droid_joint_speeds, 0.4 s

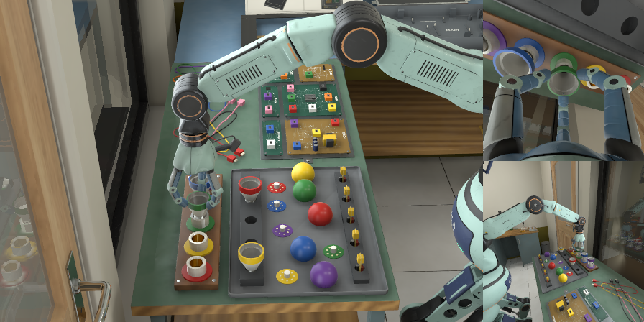R joints 1 49 60 0 62 -81, 630 -9 90, 0 0 -100, 16 99 0, 47, tips 0 -31 146, 27 16 146, -27 16 146. Torso joints 256. Base. Camera 504 1289 1061, 2 -83 -56, -100 0 -3

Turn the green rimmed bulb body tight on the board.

[0.00, 0.01, -0.02, 0.00, 0.01, 2.10, 0.78, 0.000, 0.000, 0.000, 0.000, 0.000, 0.000, 0.000, 0.000, 0.000, 0.000, 0.000, 0.000, 0.000]
